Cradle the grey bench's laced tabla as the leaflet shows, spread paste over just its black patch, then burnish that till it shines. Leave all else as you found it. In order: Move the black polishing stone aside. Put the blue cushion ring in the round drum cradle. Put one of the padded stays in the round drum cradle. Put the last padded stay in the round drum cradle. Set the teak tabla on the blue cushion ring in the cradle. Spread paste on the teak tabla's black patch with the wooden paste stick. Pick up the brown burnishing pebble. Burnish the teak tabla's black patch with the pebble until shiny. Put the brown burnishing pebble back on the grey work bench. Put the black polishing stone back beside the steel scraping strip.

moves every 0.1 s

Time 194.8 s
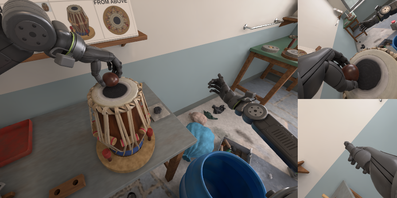C542 R566586369409500541541500591000t554580567i519568588m504570593r489566589l473557576e614594257 L470553334510599509430513430042t512489604i517435605m503434604r489438602l477439592e392540274 E486543

L499502498
L480502478
L471502470
L477502476
L502502501
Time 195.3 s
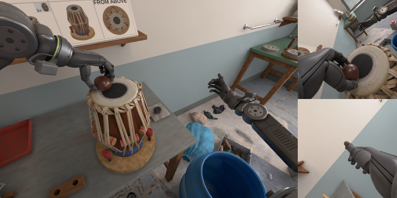C542 R566586368409500541541500591000t554580567i519568588m504570593r489566589l473557576e614594257 L465553328510599511430515430042t512489604i517435605m503433604r489438602l477439592e387542269 E486543

L524502523
L527502526
L514502512
L488502487
L470502470
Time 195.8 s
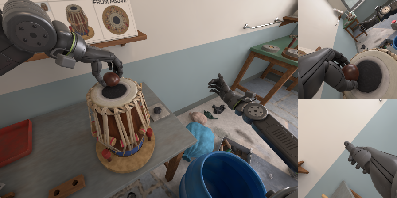C542 R566586368409500541541500591000t554580567i519568588m504570593r489566589l473557576e613594257 L470553333510599510430514430042t512489604i517435605m503433604r489438603l477439592e391541274 E486543

L474502475
L492502492
L519502517
L533502531
L523502521
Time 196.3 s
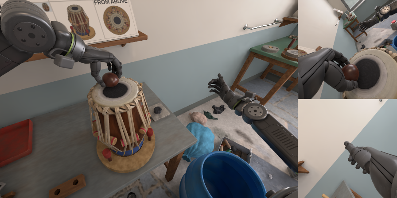C542 R566586369409500541541500591000t554580567i519568588m504570593r489566589l473557576e614594257 L471553334510599510430514430042t512489604i517435605m503433604r489438602l477439592e392542274 E486543

L500502499
L475502474
L463502463
L478502478
L504501503
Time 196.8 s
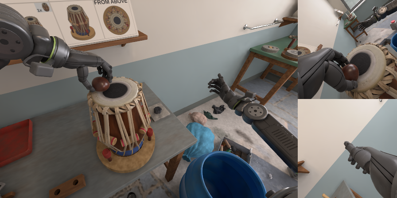C542 R566586369409500541541499591000t554580567i519568588m504570593r489566589l473557576e614594258 L464553327510599511430515430042t512489604i517435605m503433604r489438603l477439592e387544268 E486543

L530502529
L539502537
L520502517
L491502488
L465502464
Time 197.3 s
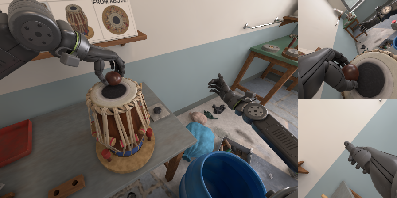C542 R566587368409500541541500591000t554580567i519568588m504570593r489566589l473557576e613594257 L470553333510599510430514430042t512489604i517435605m503433604r489438603l477439592e393542275 E486543

L457502458
L481502481
L513502512
L538502536
L542502540499500501500
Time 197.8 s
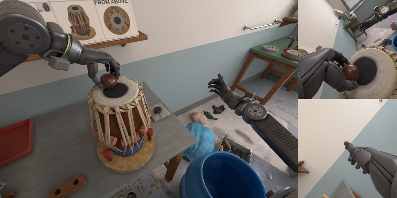C542 R566586369409500541541500591000t554580567i519568588m504570593r489566589l473557576e614594257 L470553333510599510430514430042t512489604i517435605m503433604r489438603l477439592e391544273 E486543

L517503514
L485502483
L461502461
L457502458
L483502484t502467491m501512498r501506498
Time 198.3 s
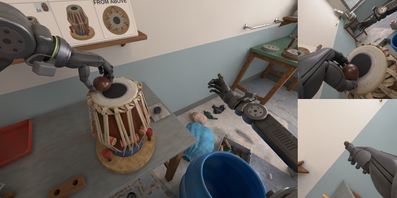C542 R566586368409500541541500591000t554580567i519568588m504570593r489566589l473557576e614594257 L463553326510599511430515430042t512489604i517435605m503433604r489438603l477439592e387545269 E486543

L516502515
L538502536
L541502538
L514503511r501504499
L483502481
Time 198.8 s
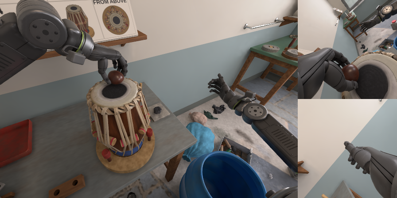C542 R566587368409500541541500591000t554580567i519568588m504570593r489566589l473557576e613594257 L473553335509599509430513430042t512489604i517435605m503434605r490438602l477439592e395544278 E486543

L461502461
L459502460
L485502485
L517502515
L539502536
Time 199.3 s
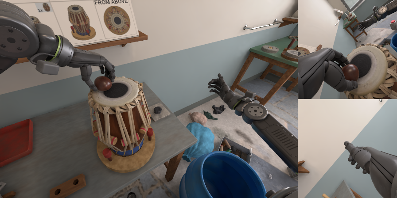C542 R567586369409500541541500591000t554580567i519568588m504570593r489566589l473557576e614594258 L465553328510599510430514430042t512489604i518435605m503434605r490438602l477439592e389546272 E486543

L541502538
L514502512
L482502481t503466490r500503499
L459502460
L457502458
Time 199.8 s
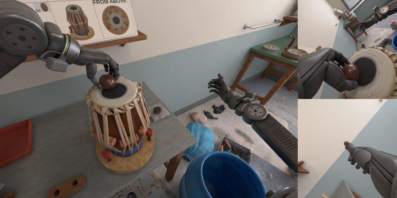C542 R566586368409500541541500591000t554580567i519568588m504570593r489566589l473557576e614594257 L466553328510599510430514430042t512489604i518435605m503433605r490437602l477439592e390546273 E486543

L484502484
L516502515
L540502538
L544502541
L517502514
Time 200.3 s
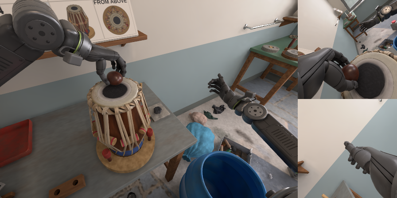C542 R566586369409500541541500591000t554580567i519568588m504570593r489566589l473557576e614594257 L474553336509599509430513430042t512489604i518435605m503433605r490438601l477439592e395546278 E486543

L484502482
L459501459
L454502454
L480502480
L513502512
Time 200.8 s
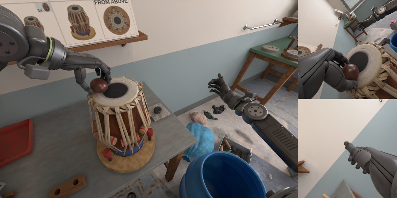C542 R567586369409500541541499591000t554580567i519568588m504570593r489566589l473557576e615594258 L464553326510599511430515430042t512489604i518434605m503433605r490438601l477439592e387548269 E486543

L539502537
L545502542
L521502518
L490502488
L463501463
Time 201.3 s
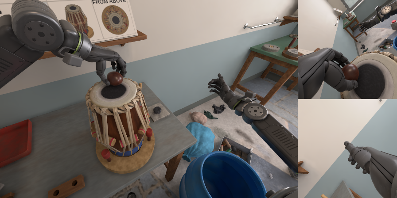C542 R566587368409500541541500591000t554580567i519568588m504570593r489566589l473557576e613594256 L471553333509599510430513430042t512488604i518434605m503433605r490437601l477439592e395547278 E486543

L456501457
L477502477
L506502505
L531502529
L540502538
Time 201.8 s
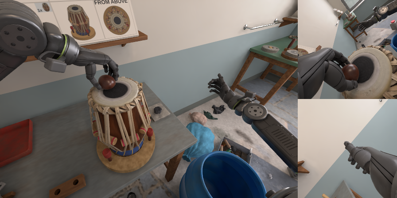C542 R566586369409500541541500591000t554580567i519568588m504570593r489566589l473557576e614594257 L469553331510599510430514430042t512489604i518434605m503433605r490438601l477439592e391549274 E486543

L524503522
L499502497
L472501472
L461502462
L476502476
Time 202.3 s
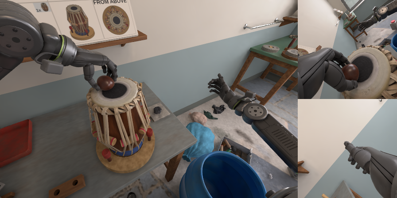C542 R566586368409500541541500591000t554580567i519568588m504570593r489566589l473557576e614594257 L465553327510599511430514430042t512488604i518434605m503433605r490437601l477439592e390549274 E486543

L499502498t503467491m501513497r500503500
L511502509
hold
hold
hold
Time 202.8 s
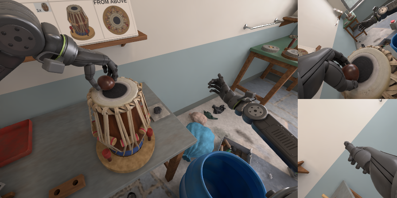C542 R566586369409500541541500591000t554580567i519568588m504570593r489566589l473557576e614594257 L467553329509599510430514430042t513489604i518435605m504433605r489438602l477439592e391549274 E486543

hold
L498502498
L488502488
L481503481
L495503495
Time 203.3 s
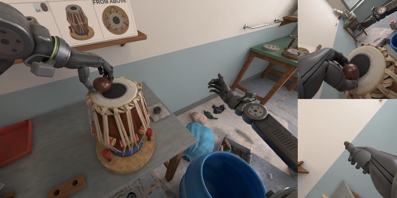C542 R566586368409500541541500591000t554580567i519568588m504570593r489566589l473557576e613594257 L464553325510599510430514430042t513489604i518434605m504433605r489438602l477439592e388550271 E486543

L518502518
L538502538
L543503541
L518503514
L485502482
